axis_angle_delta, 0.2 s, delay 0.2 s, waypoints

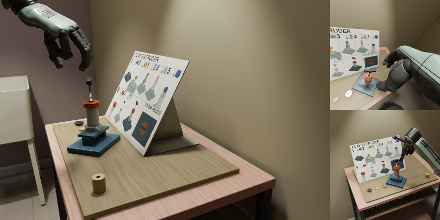R 399 367 285, 13 23 -96, 88 -47 0, 63, tips 19 15 149, 30 97 150, 8 98 149, -13 48 79. Camera 544 -419 376, 14 95 -29, 99 -15 -1

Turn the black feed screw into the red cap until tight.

done
